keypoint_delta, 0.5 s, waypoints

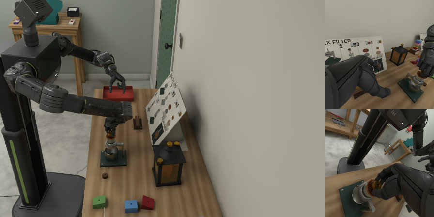R -183 924 1141, 0 100 -1, -62 1 78, 19, tips 12 25 105, 20 57 105, 5 55 106, -9 34 55, -18 32 50. L -183 844 1392, -6 71 -71, -100 0 8, 37, tips 12 -5 105, 13 -73 106, 6 -37 62, -8 -33 55, -18 -32 50. Base. Camera 1096, 4 56 83, 100 -7 0

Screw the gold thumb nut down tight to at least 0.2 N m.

R501501498469500509524500491t503517494i498491498m500490496r500500498l501500498 L500500499496500501505501500t500500500i500500500m500500500r500500500l500500500 B500500500
